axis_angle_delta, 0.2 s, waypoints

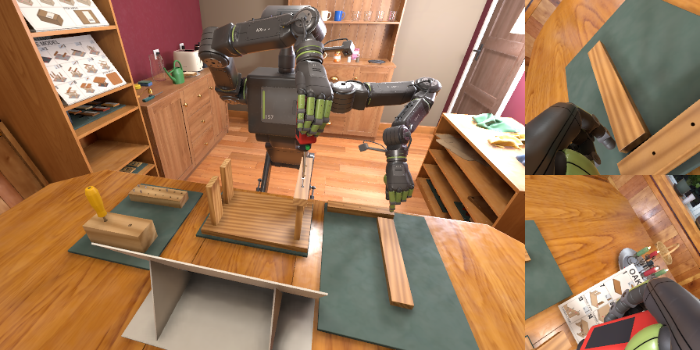R 488 139 1162, 8 -14 -99, 90 43 1, 36, tips 15 21 124, 21 72 125, 4 72 125, -12 71 121, -27 86 110. L 312 422 843, -1 14 -99, -100 -4 0, 29, tips 15 -17 124, 15 -78 125, 7 -43 74, -10 -40 66, -21 -39 60. Base. Camera 1055 164 1397, -81 -20 -56, -24 97 0

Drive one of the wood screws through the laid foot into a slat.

right position: -0.1 0.1 -0.3; rotation: -0.28 -0.39 0.88 0.4; gripper: 2.2; thumb: 0.2 3.1 -1.0; index: -0.1 -1.8 -0.5; middle: 0.0 -1.0 -0.3; ring: 0.1 -0.5 -0.1; little: 0.0 0.0 0.0
left position: 0.0 0.0 0.0; gripper: 3.0; thumb: 0.0 0.0 0.0; index: 0.0 0.0 0.0; middle: 0.0 0.0 0.0; ring: 0.0 -0.1 -0.1; little: 0.0 0.0 0.0
base: 0.0 0.0 0.0
